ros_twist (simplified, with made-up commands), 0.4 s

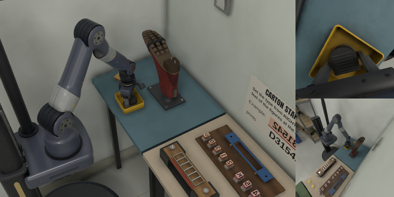R 444 180 19, 1 -1 -100, -65 -76 0, 70. Base. Camera 3 -1059 1342, 28 65 -71, 90 -43 -3

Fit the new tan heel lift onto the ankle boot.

twist: {linear: {x: 0.004, y: 0.027, z: 0.097}, angular: {x: 0.01, y: 0.00, z: -0.09}}
gripper: {position: 0.070}
cmd_vel: {linear: {x: 0.000, y: 0.000}, angular: {z: 0.000}}
